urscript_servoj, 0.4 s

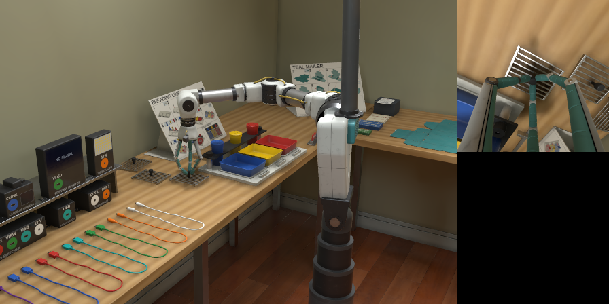R joints 91 44 -92 71 -90 86 -137, 637 -262 890, 0 0 -100, 96 -27 0, 12, tips 0 -12 198, 11 6 199, -11 6 199. Torso joints 331. Base. Camera -149 1747 1794, 27 -89 -35, -96 -30 0
servoj([1.5911, 0.7765, -1.6127, 1.2435, -1.5744, 1.5019, -2.3955])
rq_move(238)
set_thumb([0.000, -0.012, 0.198])
set_index([0.011, 0.006, 0.199])
set_middle([-0.011, 0.006, 0.199])
set_torso([0.331])
set_base([0.000, 0.000, 0.0000])

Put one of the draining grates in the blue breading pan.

servoj([1.7076, 0.8450, -1.5680, 1.3515, -1.5329, 1.6454, -2.3551])
rq_move(243)
set_thumb([0.000, 0.004, 0.192])
set_index([-0.012, -0.006, 0.189])
set_middle([0.012, -0.007, 0.188])
set_base([0.000, 0.000, 0.0001])
